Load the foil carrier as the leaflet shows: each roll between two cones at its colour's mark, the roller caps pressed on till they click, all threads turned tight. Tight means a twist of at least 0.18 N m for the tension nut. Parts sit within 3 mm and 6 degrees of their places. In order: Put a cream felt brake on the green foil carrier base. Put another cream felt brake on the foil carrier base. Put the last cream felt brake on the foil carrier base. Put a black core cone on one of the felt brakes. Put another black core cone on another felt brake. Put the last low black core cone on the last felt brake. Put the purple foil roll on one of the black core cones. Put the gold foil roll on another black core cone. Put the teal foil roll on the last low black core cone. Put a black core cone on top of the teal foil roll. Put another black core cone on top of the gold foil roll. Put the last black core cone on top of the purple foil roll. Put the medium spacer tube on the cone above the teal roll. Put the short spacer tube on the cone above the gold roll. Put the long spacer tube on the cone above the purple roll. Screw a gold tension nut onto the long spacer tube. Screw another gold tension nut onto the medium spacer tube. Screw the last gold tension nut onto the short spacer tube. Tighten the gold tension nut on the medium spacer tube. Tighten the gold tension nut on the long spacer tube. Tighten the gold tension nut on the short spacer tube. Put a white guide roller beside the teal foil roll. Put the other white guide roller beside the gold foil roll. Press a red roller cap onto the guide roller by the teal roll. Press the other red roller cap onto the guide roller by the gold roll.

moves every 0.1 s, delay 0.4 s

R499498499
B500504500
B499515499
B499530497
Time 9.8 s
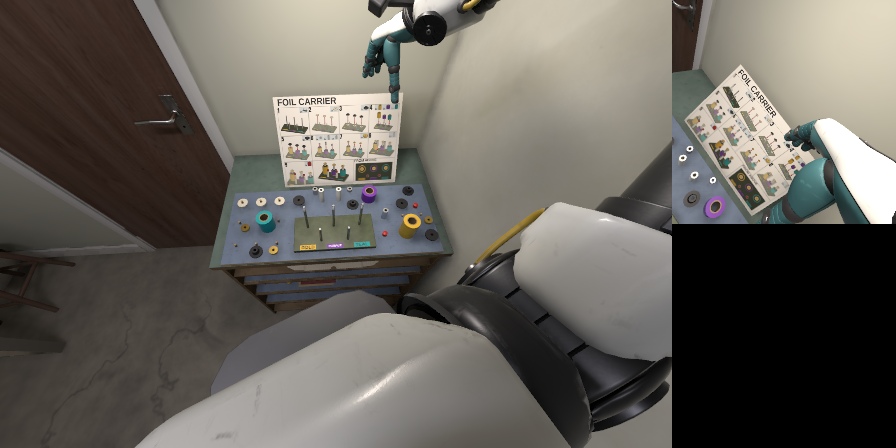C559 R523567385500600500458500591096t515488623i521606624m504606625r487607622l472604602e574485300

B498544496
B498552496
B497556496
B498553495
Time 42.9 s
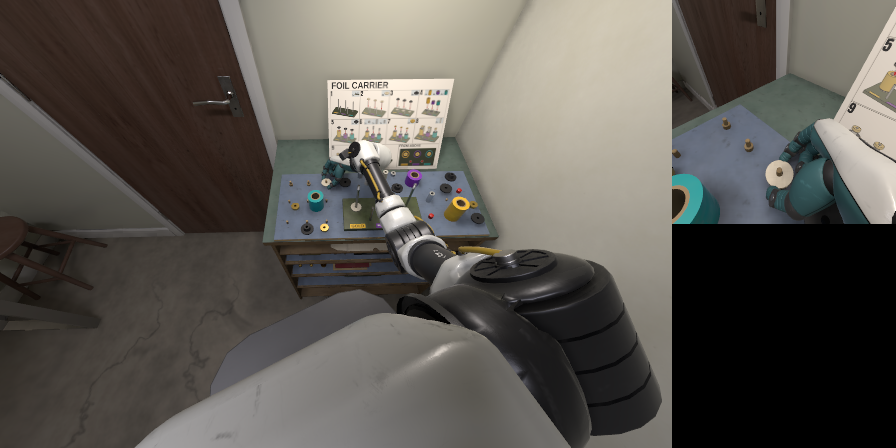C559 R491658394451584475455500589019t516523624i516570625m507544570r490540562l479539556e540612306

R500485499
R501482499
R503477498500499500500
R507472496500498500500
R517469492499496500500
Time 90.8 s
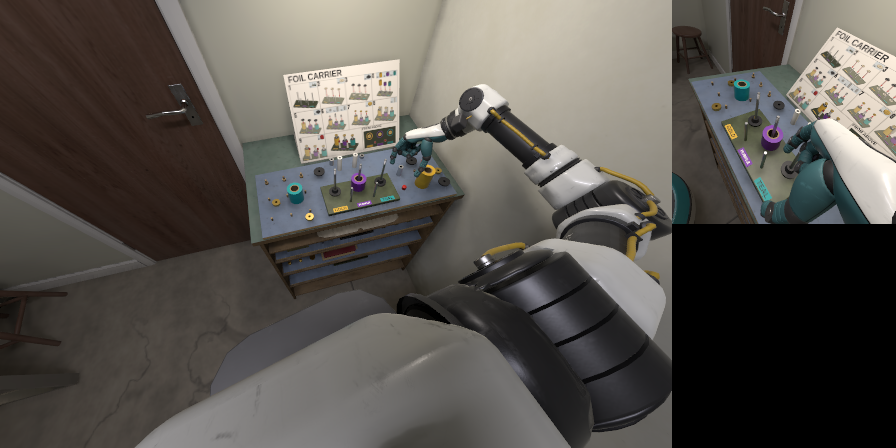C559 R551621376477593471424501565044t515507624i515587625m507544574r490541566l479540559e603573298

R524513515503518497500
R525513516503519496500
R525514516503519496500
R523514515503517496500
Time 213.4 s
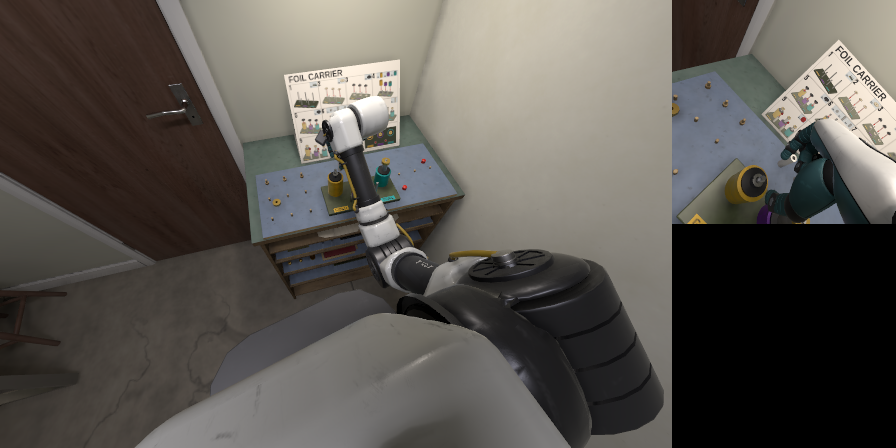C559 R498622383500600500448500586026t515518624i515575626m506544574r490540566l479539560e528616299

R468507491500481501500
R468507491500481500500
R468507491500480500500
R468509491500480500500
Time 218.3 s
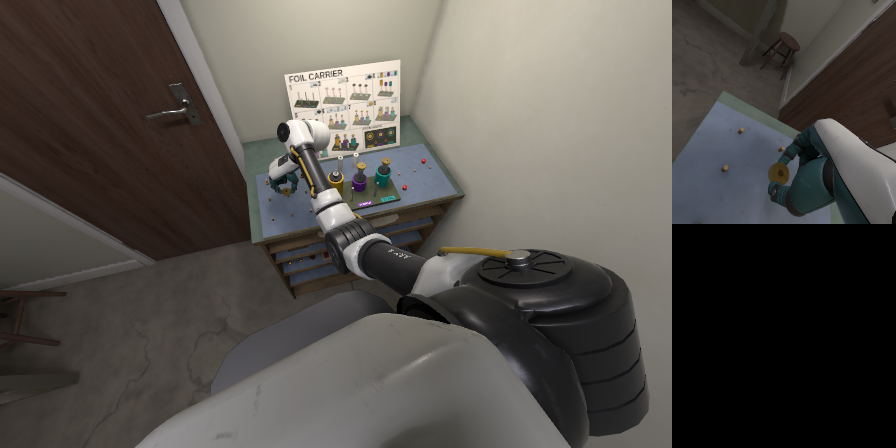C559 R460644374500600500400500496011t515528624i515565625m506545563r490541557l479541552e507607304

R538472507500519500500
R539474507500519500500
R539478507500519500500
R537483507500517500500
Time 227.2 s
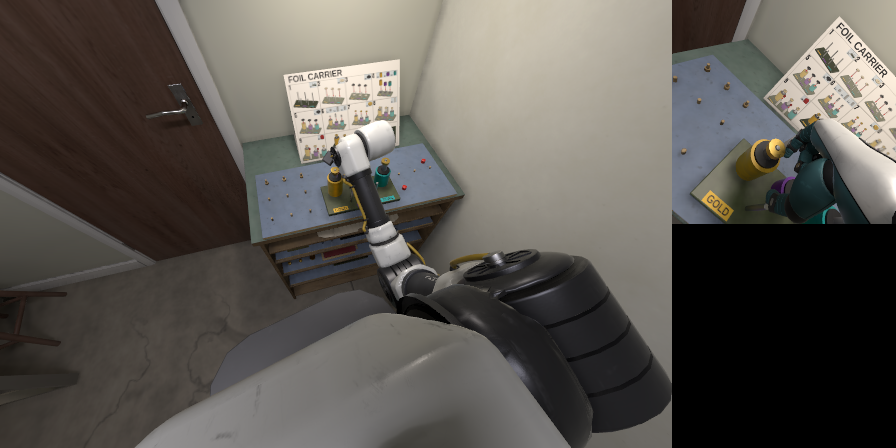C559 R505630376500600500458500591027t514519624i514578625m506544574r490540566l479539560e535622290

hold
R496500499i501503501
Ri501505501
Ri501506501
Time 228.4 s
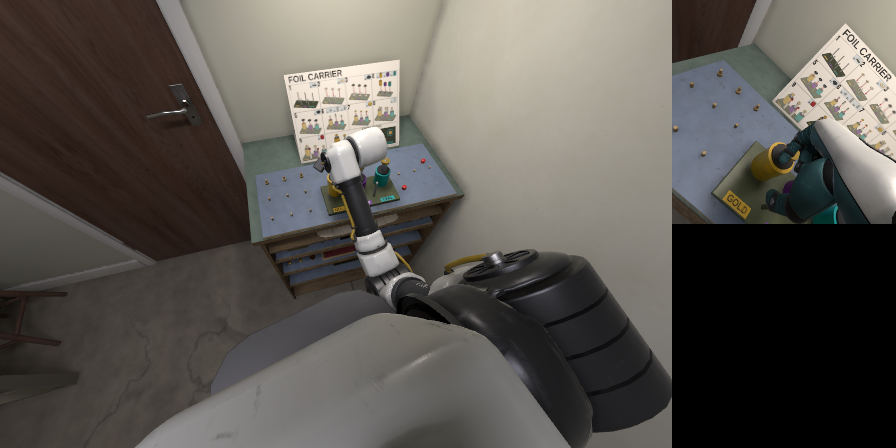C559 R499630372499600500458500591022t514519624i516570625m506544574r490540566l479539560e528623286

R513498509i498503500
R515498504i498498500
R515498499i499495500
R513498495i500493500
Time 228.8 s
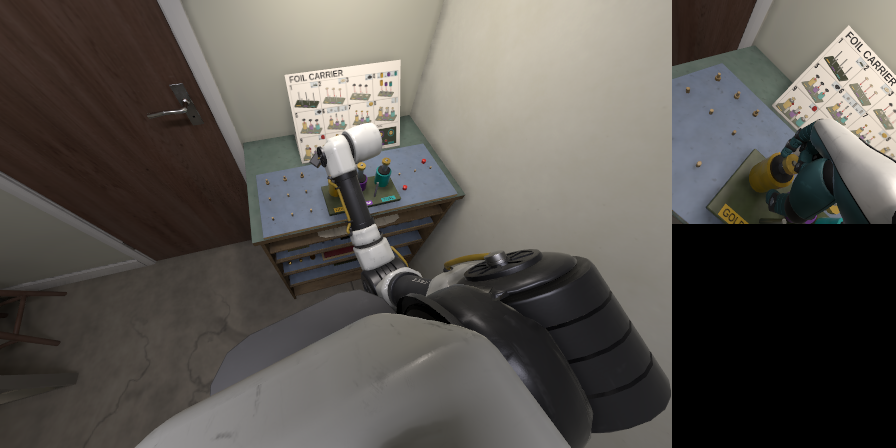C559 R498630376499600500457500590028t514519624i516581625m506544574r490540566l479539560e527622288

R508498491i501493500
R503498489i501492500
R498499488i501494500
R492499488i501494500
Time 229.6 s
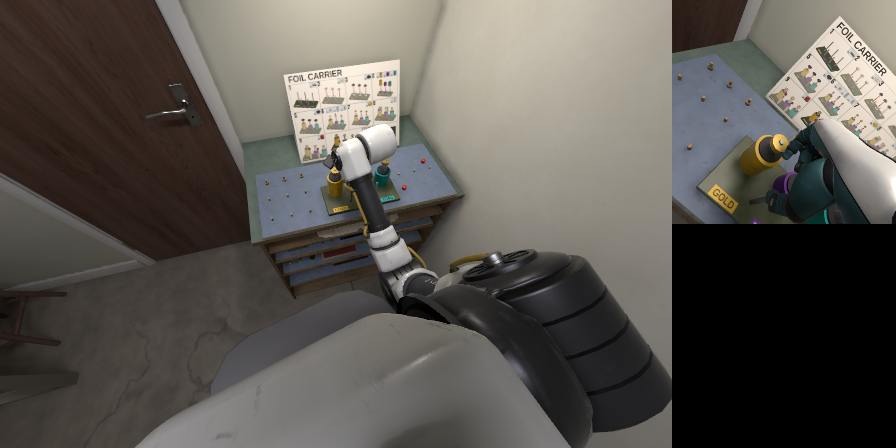C559 R505630374500600500458500591026t514519624i514576625m506544574r490540566l479539560e536623288

R489500508i500507501
R496499511i499507501
R501499512i498509501
R508499510i498506500
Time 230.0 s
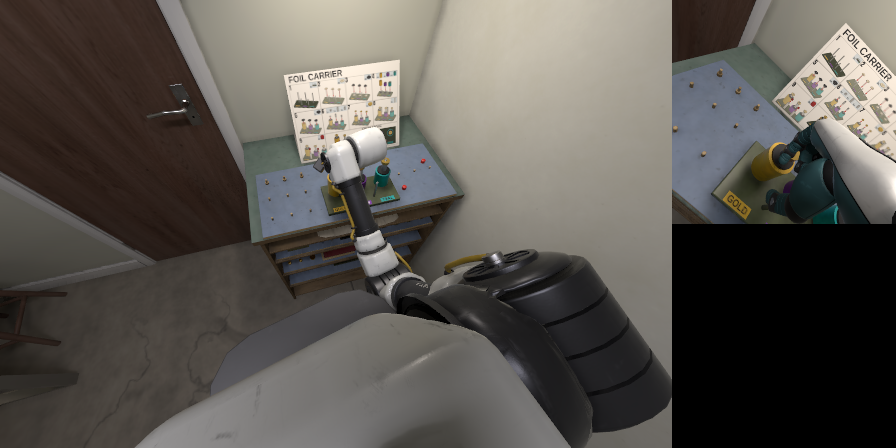C559 R499630372499600500458500591022t514519624i516569625m506544574r490540566l479539560e529623286

R513498508
R517498505
R517498500i498496500
R515498494i498493500
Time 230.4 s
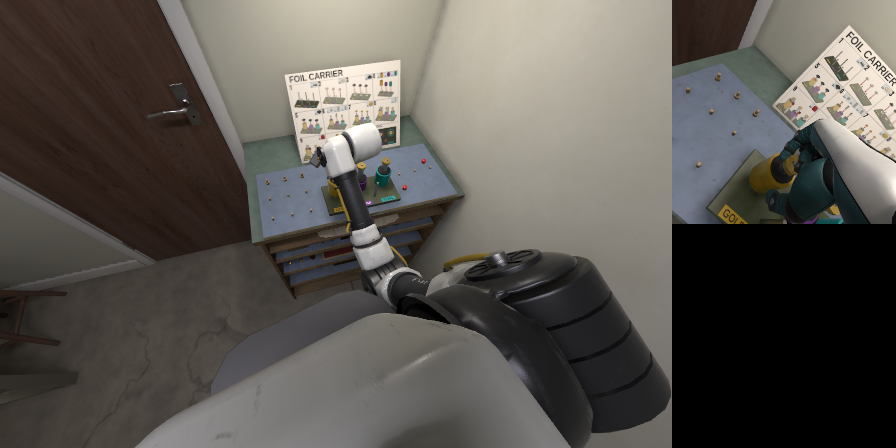C559 R498630376499600500457500590025t514519624i517575626m506544574r490540566l479539560e527622288

R509498490i500492500
R503498488i501493500
R497499488i501494499
R492499489
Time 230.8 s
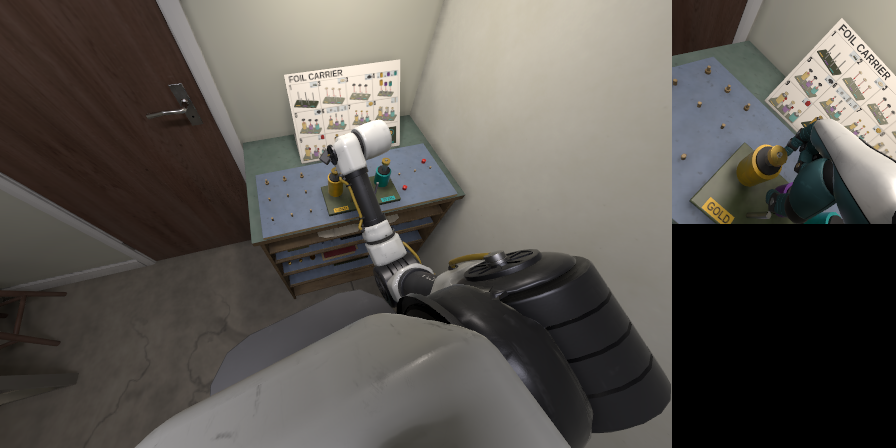C559 R504630377500600500458500591028t514519624i514581626m506544574r490540566l479539560e534621290

R487499491
R482499494i501500500
R481500498i501503501
R484500504i501506502
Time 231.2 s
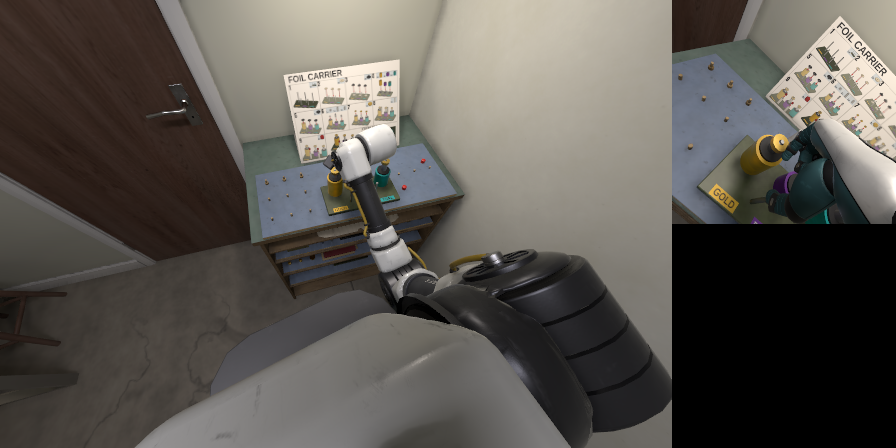C559 R505630374500600500458500591025t514519624i514574625m506544574r490540566l479539560e536623288

R489500508i500508502
R496500511i499507501
R502499512i499507500
R508499511i498507500
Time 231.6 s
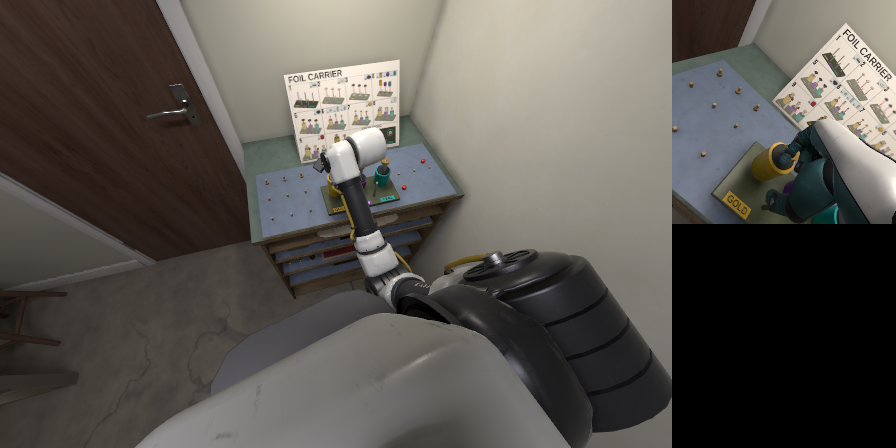C559 R499630372499600500458500591022t514519624i516568624m506544574r490540566l479539560e528623286

R513498509i498507500
R517498505
R517498500i498496500
R515498495i498493500
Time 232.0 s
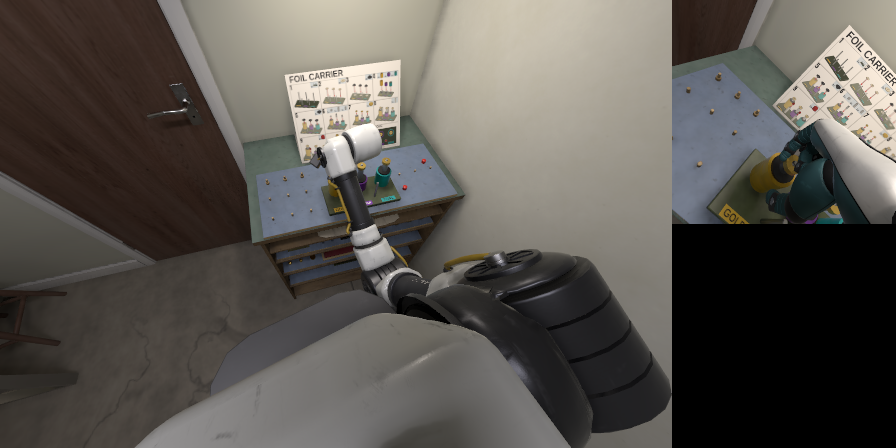C559 R498630376499600500457500590025t514519624i517574626m506544574r490540566l479539560e527622288

R509498490i499492500
R503498488i500493500
R497499488i501494499
R492499489
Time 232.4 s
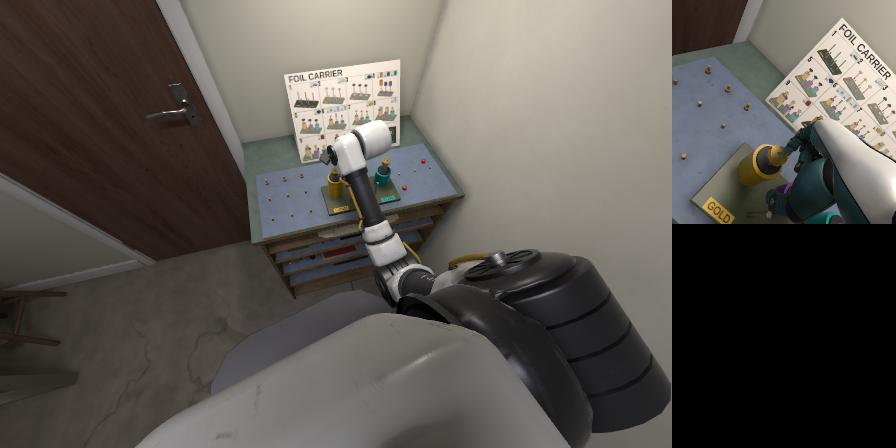C559 R504631377499600500458500591029t514519624i514582626m506544574r490540566l479539560e533621290

R487499491
R482499494i501499500
R480500498
R483500504i501506501
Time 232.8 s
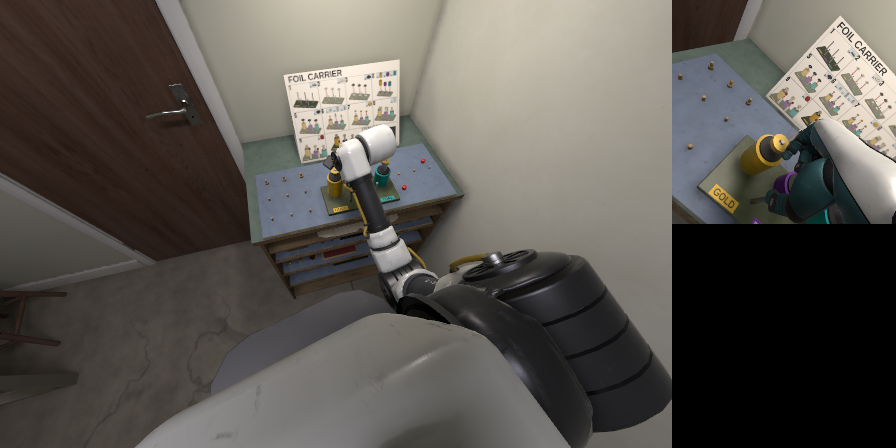C559 R505630374500600500458500591025t514519624i514575625m506544574r490540566l479539560e536623288

R489500508i500508501
R496500511i500507501
R502499511i499508501
R508498511i498507501
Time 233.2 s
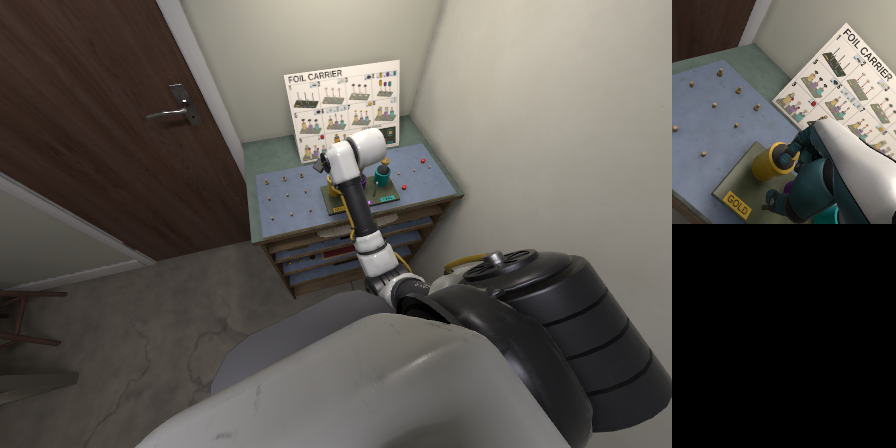C559 R499630372499600500458500591022t514519624i516568624m506544574r490540566l479539560e528623286

R510498509
R505498508
R498498507i498497500
R494497507i499496500
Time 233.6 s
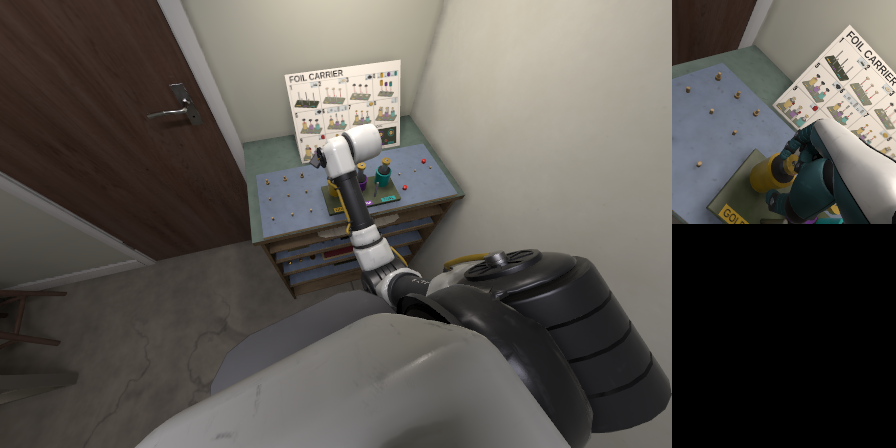C559 R498631376499600500457500590026t514519624i517576626m506544574r490540566l479539560e527622288

R495497506i500496500
R497497503
hold
R500498499
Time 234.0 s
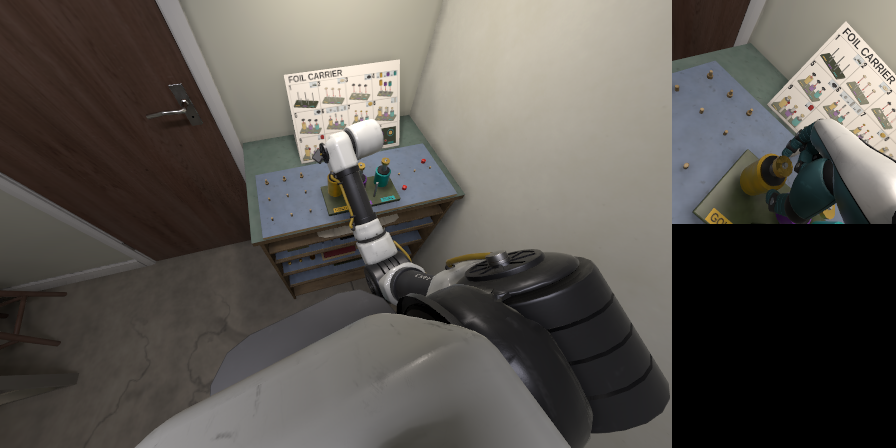C559 R499631379499600500458500591027t514519624i514579626m506544574r490540566l479539560e528621291

hold
hold
Rt500495502i501505501m500500507
Rt500485502i502514501m499508528
Rt501476500i505524499m497534546
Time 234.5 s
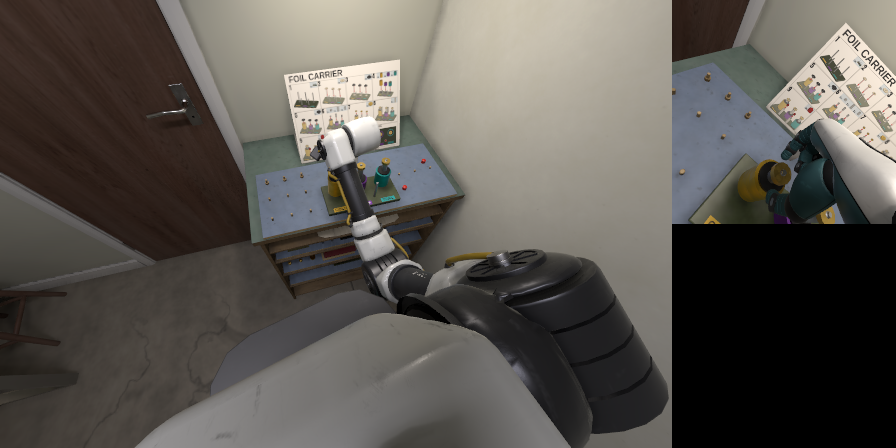C559 R498630381500600500458500591026t514519624i515576626m506544574r490540566l479539560e527620293

Rt501475497i505521498m499555541
Ri506515498m501549522
Rt500491498i505507498m502532505
Rm502515500
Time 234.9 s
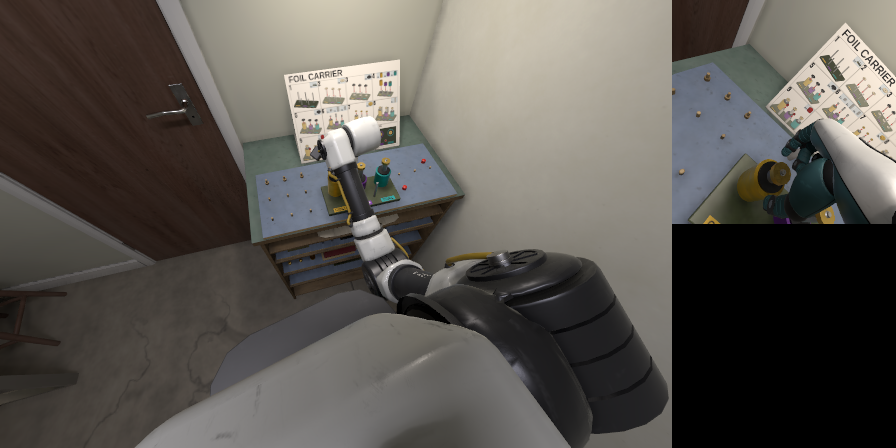C559 R498630381500600500458500591041t514509626i516586627m505546593r490540566l479539560e527620293

hold
Ri500501500
hold
Rt500517502i500483502m500488500
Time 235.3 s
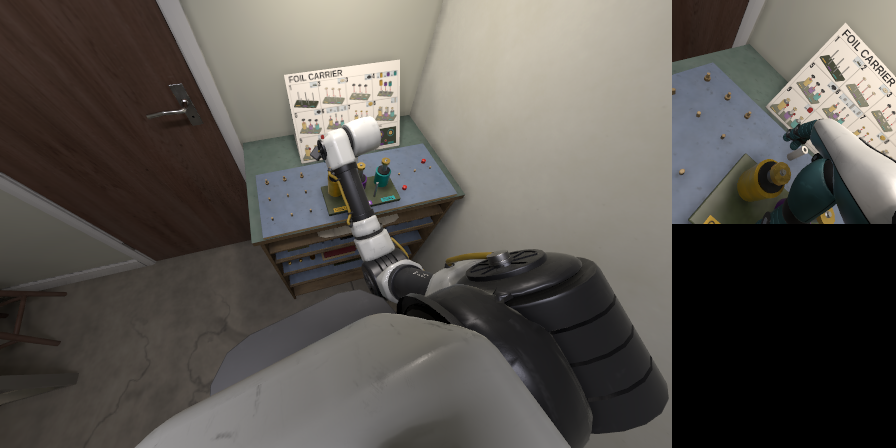C559 R498630381500600500458500591096t515488623i523605624m506601625r490540566l479539560e527620293

R499496499i500484502
R502491500500499500500t500514501i500487500m500489500
R507483501500498500500t500510500i500491500m500488500
R518476504500494500500t500511500i500490500m500488500
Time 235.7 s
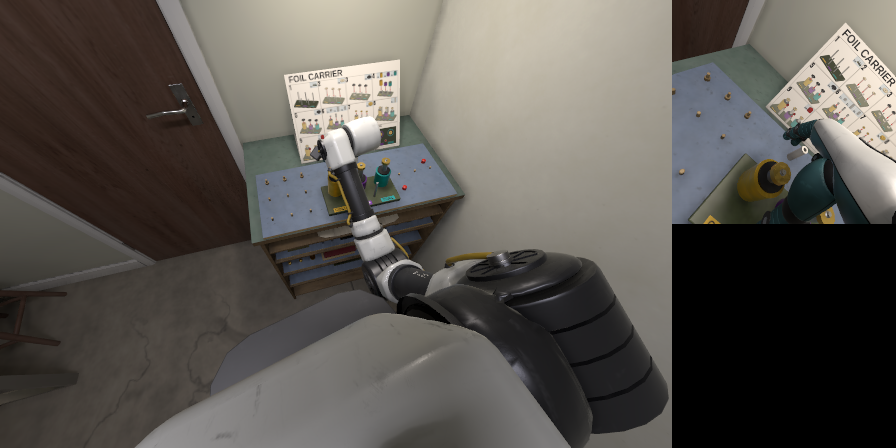C559 R498630381500600500458500591096t515488623i524605624m507606625r490540566l479539560e527620293

R532472508500488500500t500512500i500489500m500488500
R544473512501484500500t500510500i500489500m500488500
R551476513500482500500t500500499i500499500m500498500
R553481513500482500500t500505499i500497499m500496499r500500498l500500499
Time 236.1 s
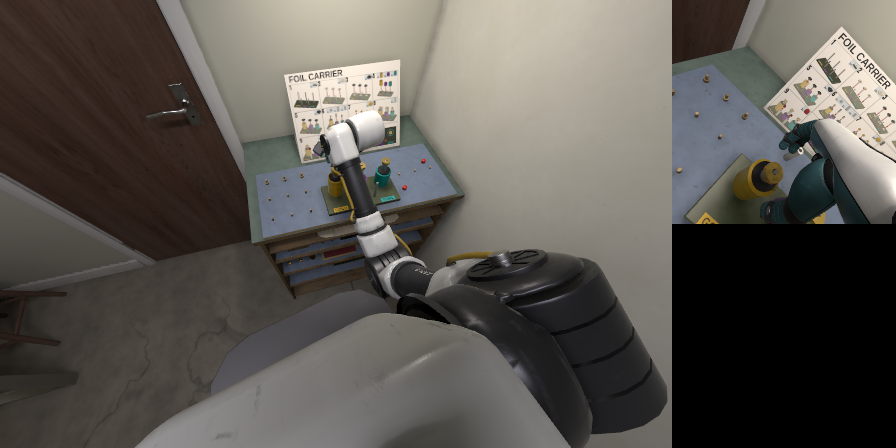C559 R500626382500600500456500590065t515507625i524586626m507589625r490540566l479539560e529619295

R553487513500482500500t500503500i500498500m500496500r500500499l500501500
R548497512500484501500r499500500l500500501
R539507510500486501500t500501500i500499500m500499500r500500501l500500501
R526520507500487501500t500506499i500496499m500497499r500500499l500500499
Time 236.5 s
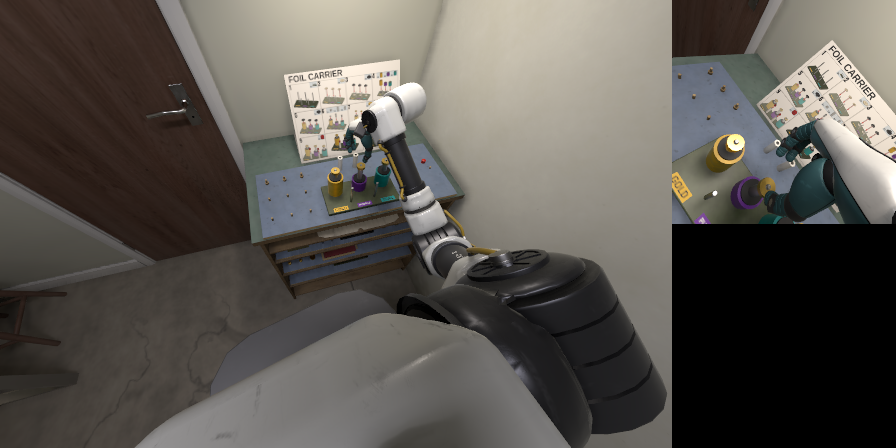C559 R518616387501600500437500577046t515516624i524577626m507579625r490540566l479539560e554611304

R515532504500487500500t500501500i500499500m500499500r501500500l500500499
R507533501500490500500t500499500
R502526500500494500500r500500501l500500501
R501514499500497500500
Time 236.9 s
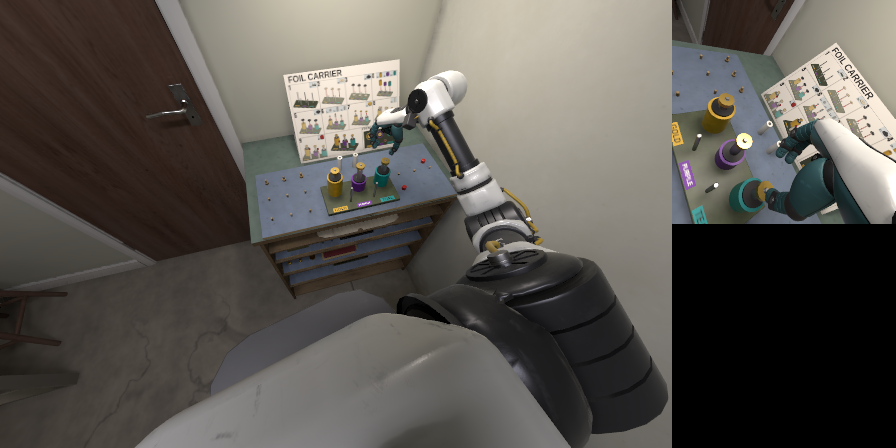C559 R536617392500600500421500561039t515520624i524574625m507575625r490540566l479539560e578597307

R500505499
hold
hold
hold
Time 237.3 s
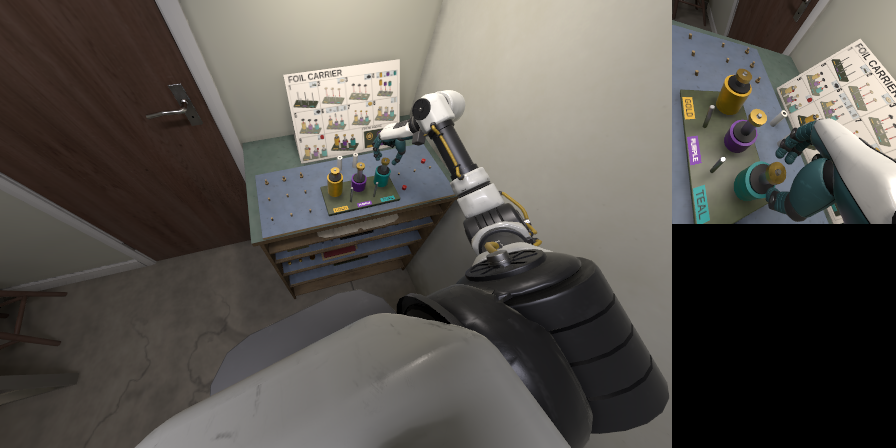C559 R539630393500600499414500551038t515521624i524573626m507573625r491540566l478539559e578598306

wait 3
R498498499
hold
R499498499
hold
Rt500505500i500494500m500495500
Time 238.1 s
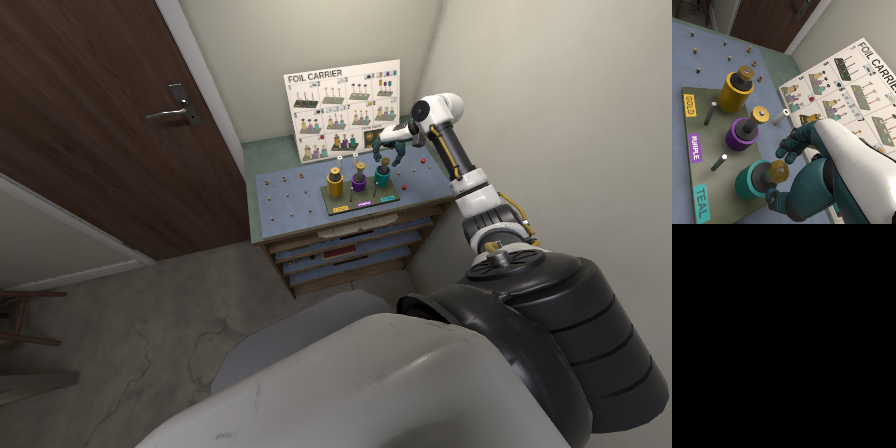C559 R540631393500600500414500551038t515520624i524573626m507573625r490540566l478539560e577598306

R500497498
R499497497i500494500m500495500
R499498497t500504500i500494500m500495500
Ri500494500m500495500
Rt500504500i500498500m500495500
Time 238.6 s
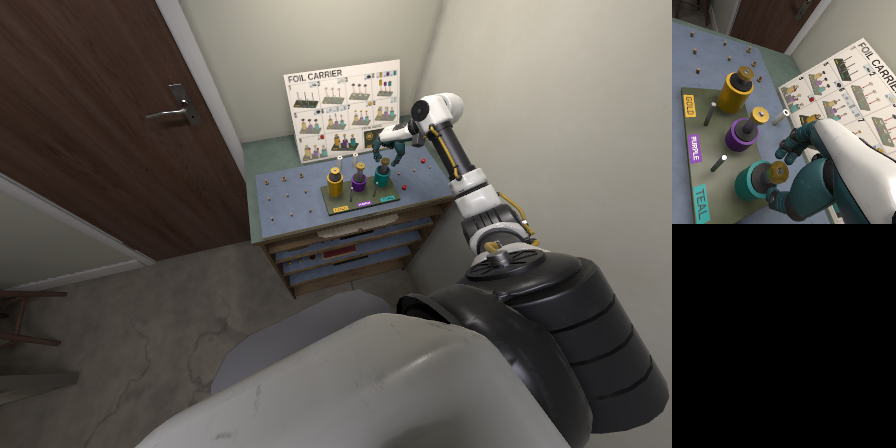C559 R539631393500600500414500551033t515522624i524570626m507571625r490540566l478539560e577598306

Rt500504500m500499500
Rt500501500i499496499m500499499
Rt501511497i499490497m499494497r500500498l501500498
Rt502522492i498484495m499487495r500500497
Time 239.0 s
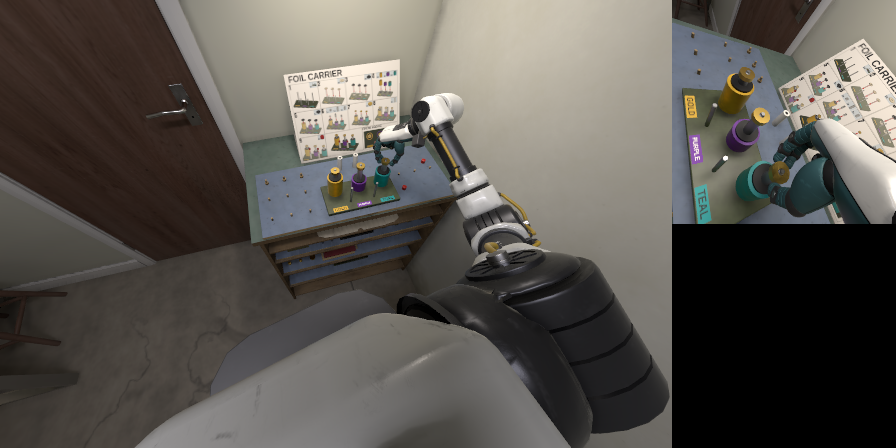C559 R539630392500600500414500551023t515527624i524565626m507565626r490540566l478539560e578598306

Rt503529488i497481493m499484493l501500497
Rr500500497
Rt504528489i496481493r500500497l501500497
Rt503521493i497485495m500489496r500500497
Rr500500497l500500498
Rt504524491i498483494m500488495r500500497l500500498
Rt504527490i497482494m499486494l500500498
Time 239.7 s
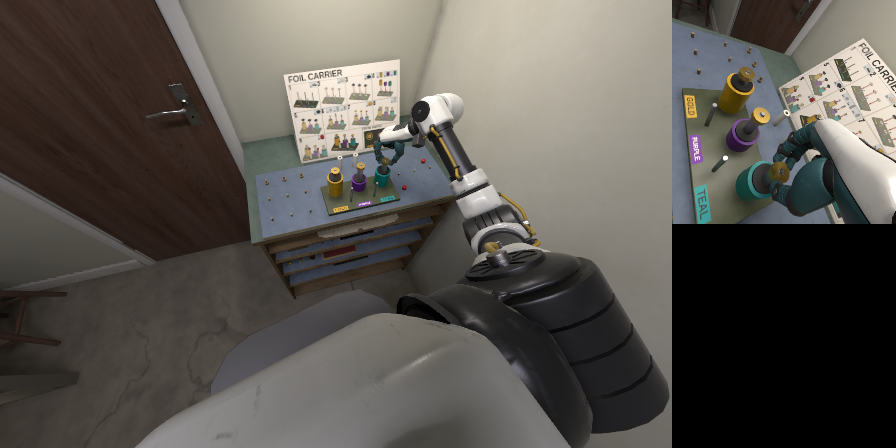C559 R539630392499600499414500551018t514530624i524563626m506563625r490540562l479539557e578598306

R500498498501502500500t505529489i497481494r500501498l500501498
R500498498501509500500
R500498498500517499500t504521493i497485495m500489496r499501498l500501499
R500498498500522499500r499501499l500501499
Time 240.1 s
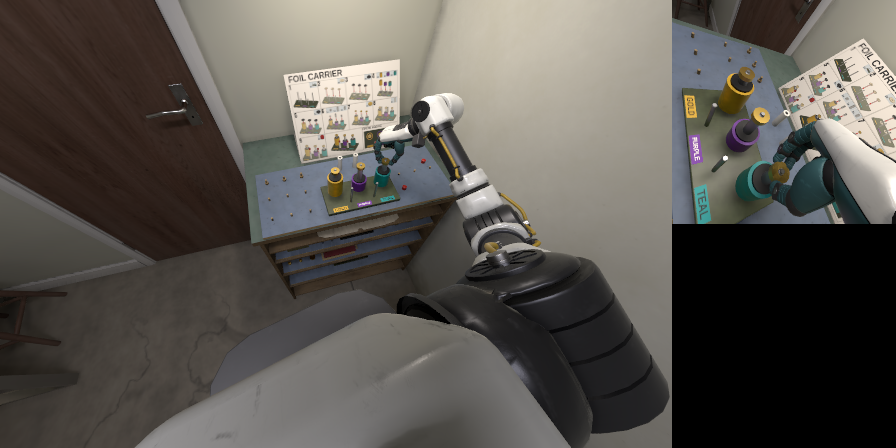C559 R539630392500600500414500551018t514530624i525563626m507563625r491540559l479539554e578598306

R500498498500524500500t506524491i496483494m500487495
R500498499500524500500t506528489i497482493m499486493r500502499l500501499
R500498499500524500500t507529489m499485493
R500498499500524499500t507529488
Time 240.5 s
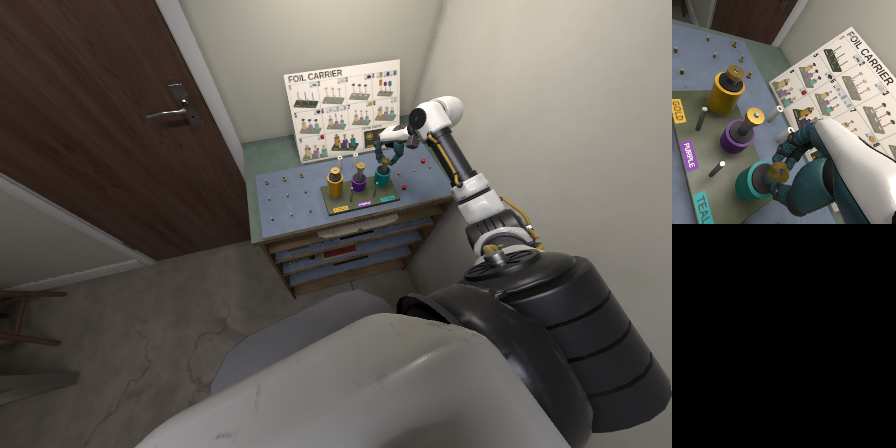C559 R539630392500600500423500564018t513530624i525563626m506563625r490541557l479541552e579599304

R500498499500524499500i496482493
R500498499500524499500
R501498499500522500500
R501498499500517500500t509529488
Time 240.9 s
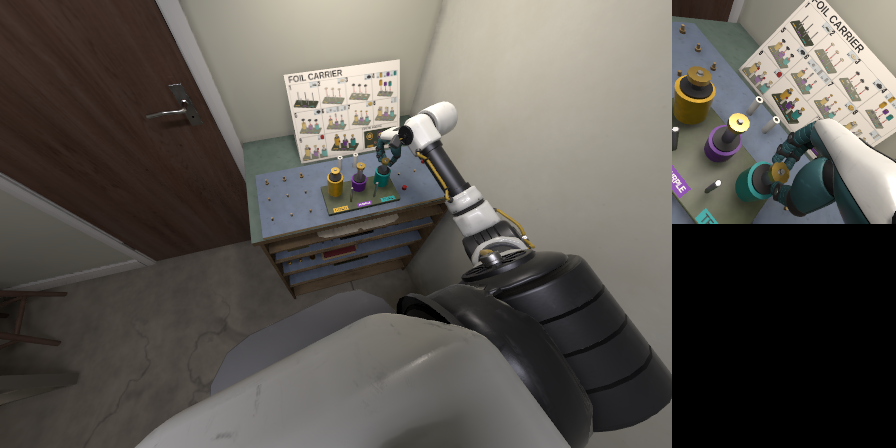C559 R539630392499600500448499585018t512530624i525562626m506563625r490543556l478542551e578603300

R502498499500512499500
R502498499500509499500
R502498499500508499500i496485494m499483493
R502498499500508499500
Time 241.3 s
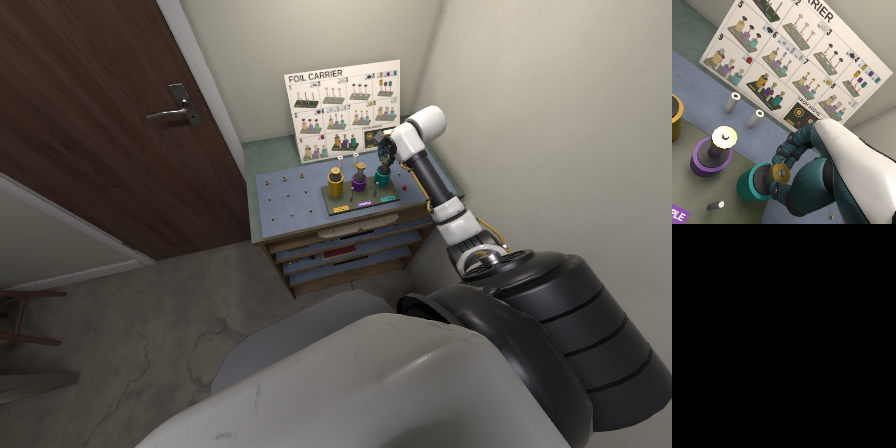C559 R539630392499600500477500597017t515530624i525561625m507564625r490543556l478542551e572609298

R503498499500508499500
R503498499500508499500
R503498499500508499500
R503498499499508499500
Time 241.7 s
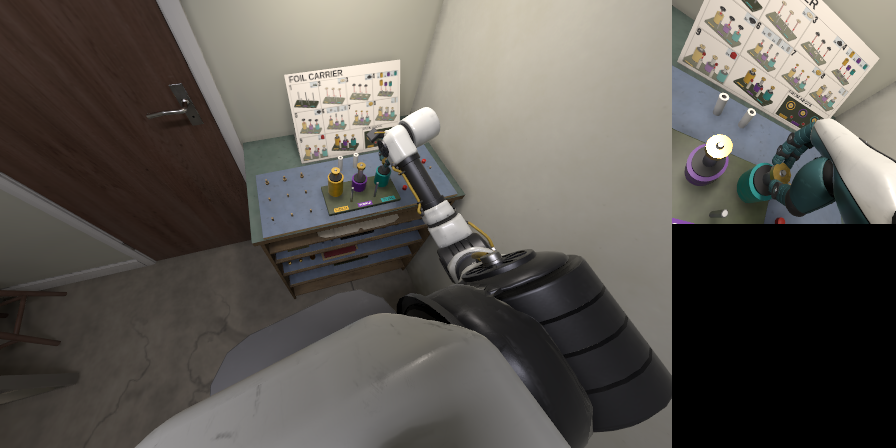C559 R539630392499600500490500599017t516530624i524561625m507564626r490543556l478542551e568611297

R503498499499508499500
R503498498500508499500
R503498498500509499500
R503498498500509499500
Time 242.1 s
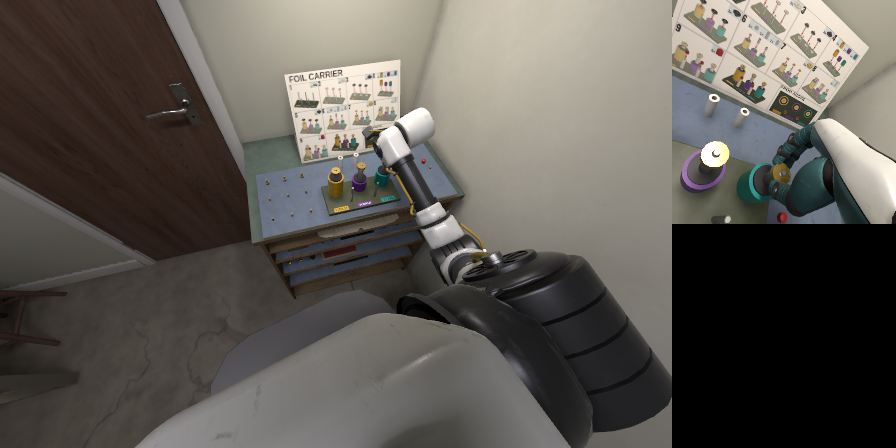C559 R539630392499600501501499600017t515530624i524561625m507564626r490543556l478542551e564613297

R503498498500508499500
R500498498500497500500
Rt507528489m498482492
hold
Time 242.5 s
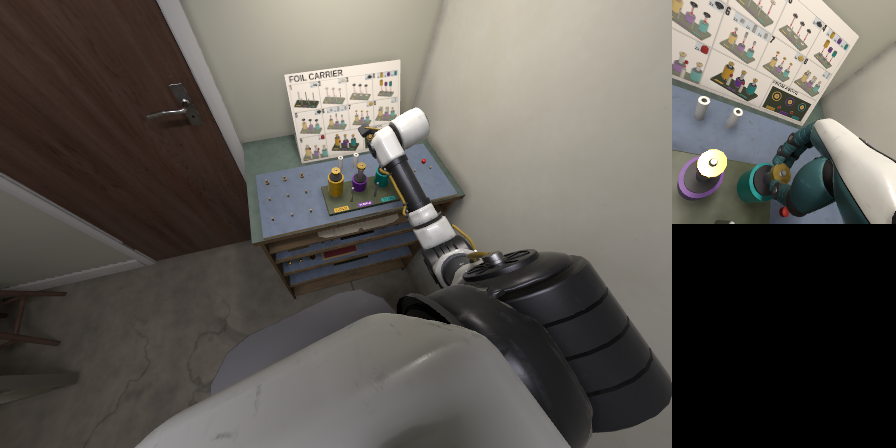C559 R539630392499600500512500599018t515530624i524560625m508565626r490543556l478542551e561614297

hold
hold
R499498498500500500500
hold
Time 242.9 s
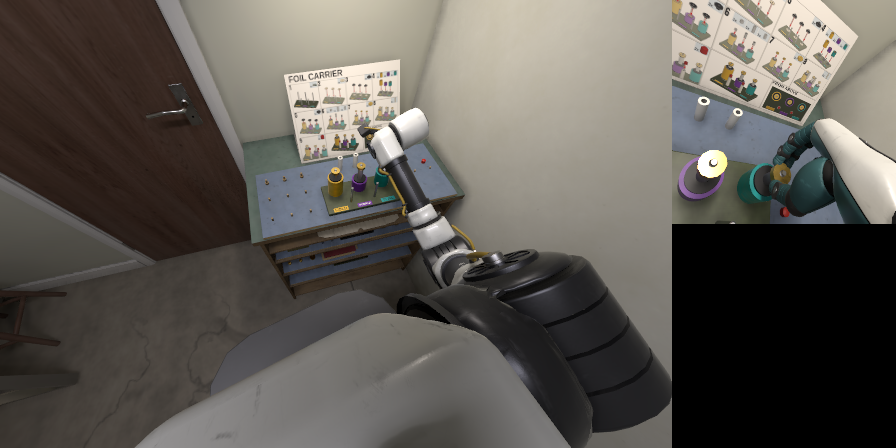C559 R539630392499600501510499599017t515530624i523561625m507565626r490543556l478542551e560614297

hold
hold
Ri498486495m498482491
hold
hold
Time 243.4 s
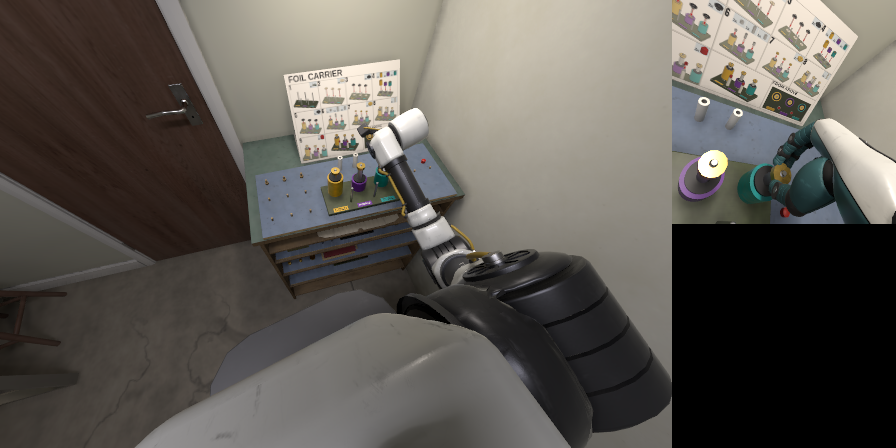C559 R538630392499600501510499599017t515530624i523560625m507565626r490543556l478542551e559614297

hold
Rt504520493i498491497m499487495
R500498498500499500500t501506499i499497499m500496499
Rt500499500i500501500m500501500
R501498498500496499500t500497500i500503500m500503500
R500498499500478499500t500495500i500506500m500505500
R500499499500458499500t500490500i500513499m500509499r500497503l500499501
R500498499500448500500t500493500m500506499r500498506l501498505
R500498498500448501500i500506500r500499505l500498504
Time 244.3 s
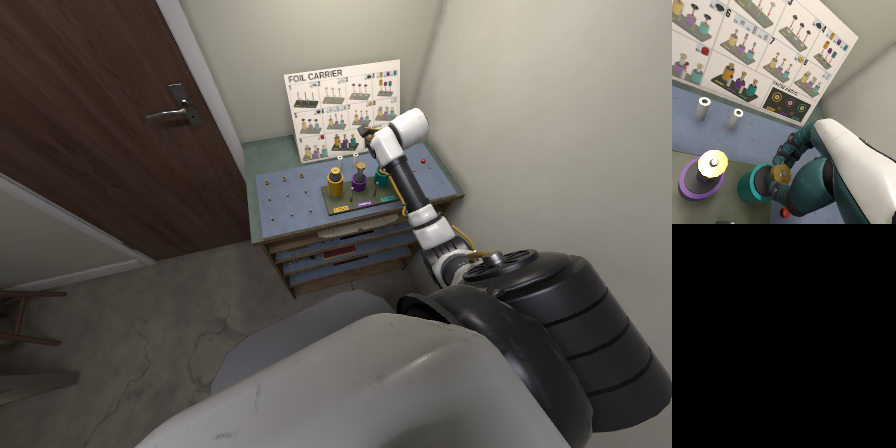C559 R539630392499600501510499600020t515529624i524561626m506566626r490543556l478542551e560614297

R498497499500449501500m500499500r500500503l500500504
R498497500500450501500r500500502l500499504
R497497500501450501500i500499500r500500502l501499504
R498497500501449501500r500500502
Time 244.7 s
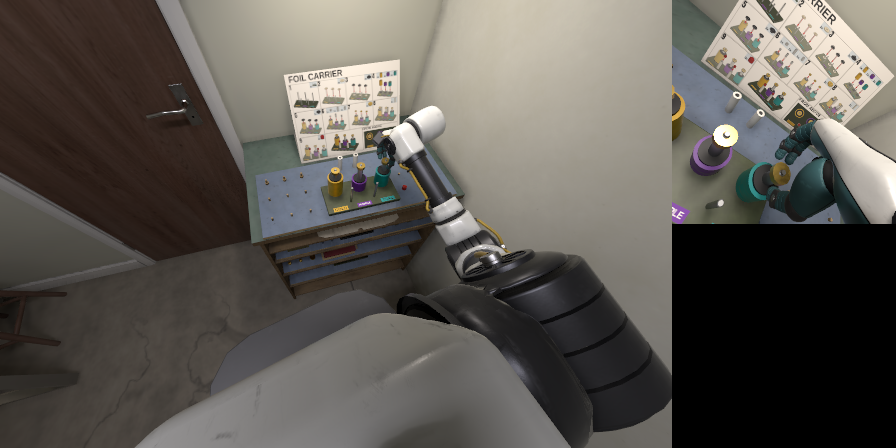C559 R539631392500600500464500593038t515521624i524573625m506574625r490540559l478541553e573607298

R498497499500456501500r500500502
R498497498500475501500r500500502
R499497498r500500502
hold
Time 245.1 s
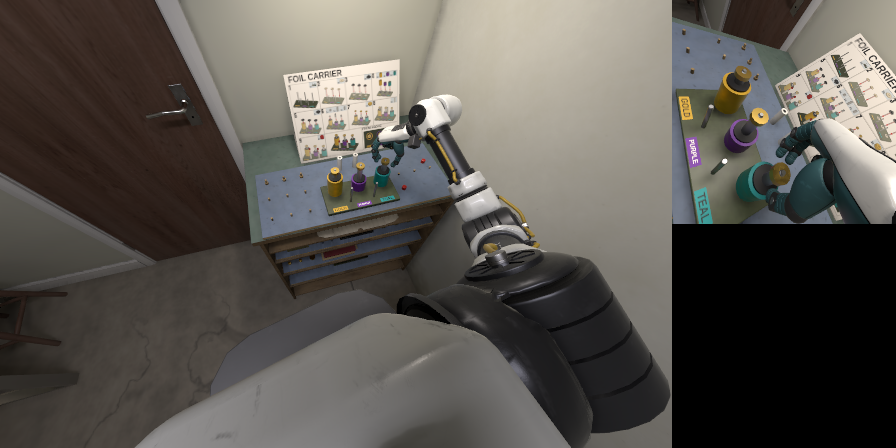C559 R539631392500600500412500547039t515520624i524574625m506573625r490540563l478539558e576598307

hold
hold
R501498499t500503500i500496500m500497500
R502499499t500504500i500495500m500495500
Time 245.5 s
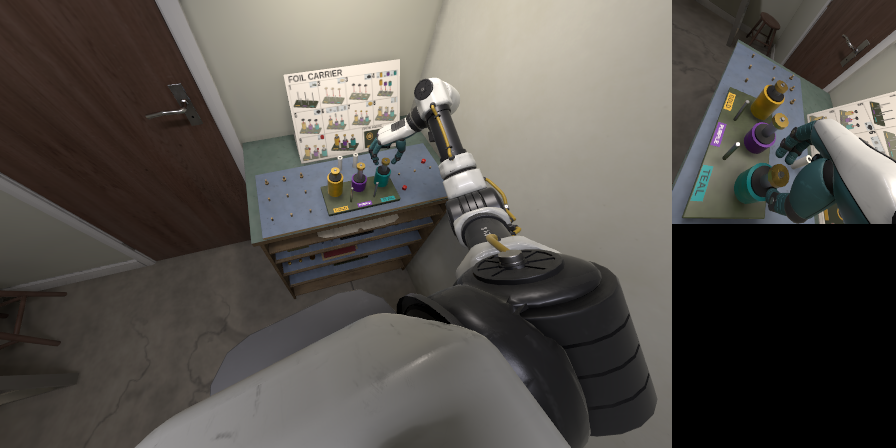C559 R539630392499600501400499509038t515520624i524573625m506573625r490540565l479539559e569595315

Ri500495500
Rt500503501i500495500m500495500
Rt500503500i500495500m500495500
Rt500503500i500495500m500495500
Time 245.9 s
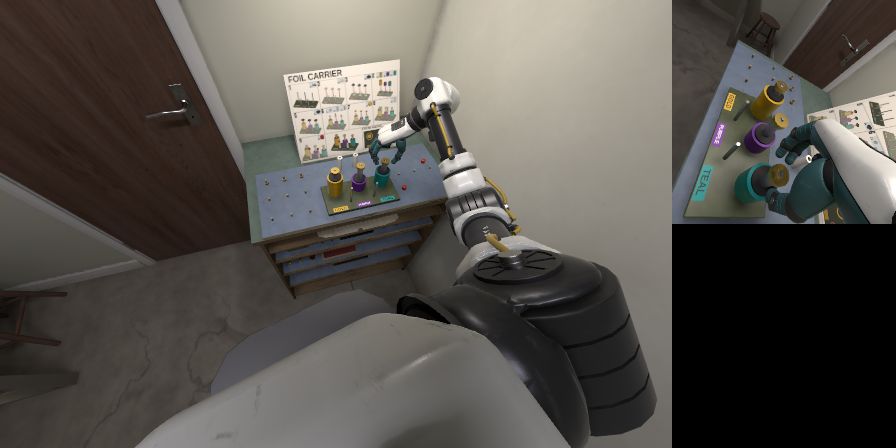C559 R539630392499600501400499509037t515520624i524573625m506572625r490540566l479539559e569595315

Rt500505500i500497500m501500500
Ri499500500m500501500
Rt500504501
Rt500505499i499495499m499495499
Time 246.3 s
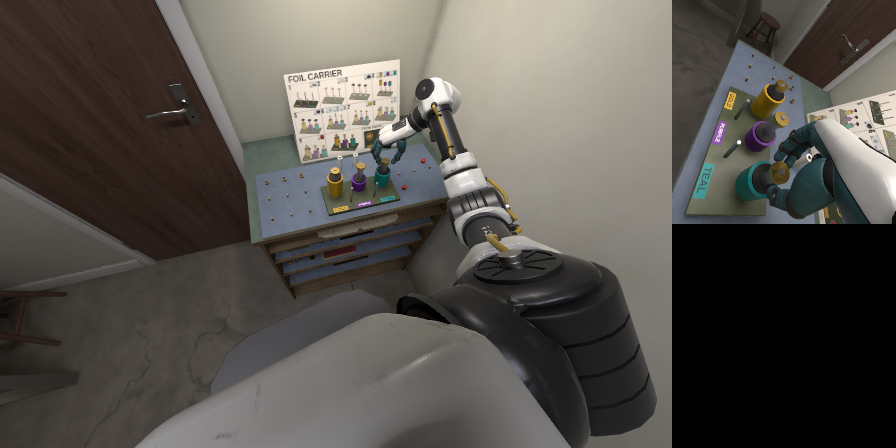C559 R539630392499600501400499509027t515524624i524566626m506566625r490540566l479539559e569595315

Rt501516495i499488497m499489496r500500498l500501498
Rt503526489i498482494m499484493r500500497l501500497
Rt503525490i498485495m500486494l501500497
Rt502519493i498489496m500490496r500500497l501500497
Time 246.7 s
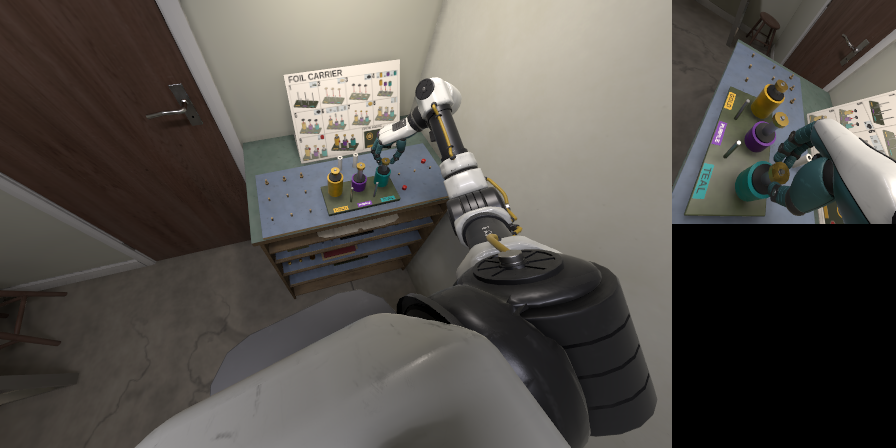C559 R539630392499600501400499509023t515528625i524566626m506567626r490540566l479539559e569595315

Rt501518494r500500497
Rl500500498
Rr500500497l500500498
hold
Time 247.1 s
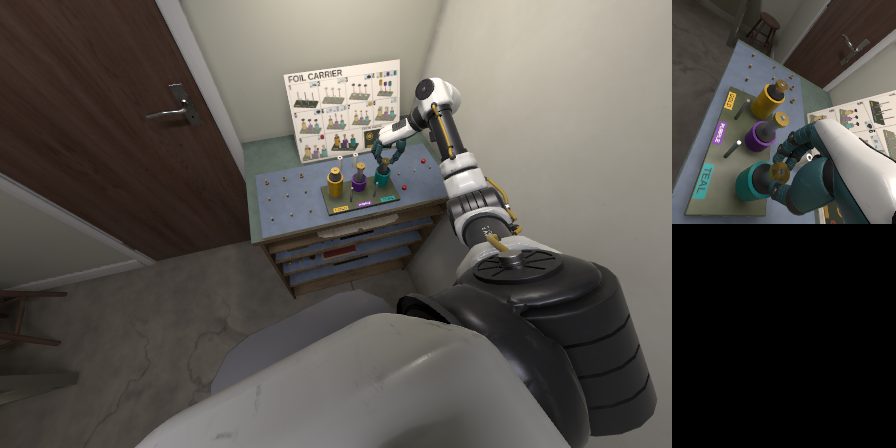C559 R539631392499600500400499509018t515530624i525563625m505563625r490540563l479539557e569595315

R501497498m501491497r500501497l500501498
hold
Rt501520493i497488496m500490496
Rt501523492i497486496m500488495r499501499l500501499
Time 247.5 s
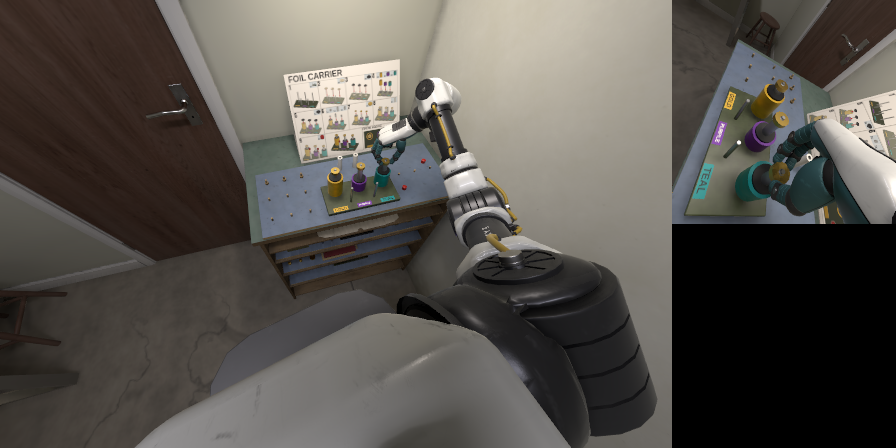C559 R539631392499600501400499509018t515530624i525563625m505563625r491540559l479539554e569595315

Rt502526490i497484495m499487494
Rt502527489i497483494m500486494r499501499l500501499
R500498498500504500500r500501499
R500497498500513500500
R500497498500520500500
R501497498500523500500
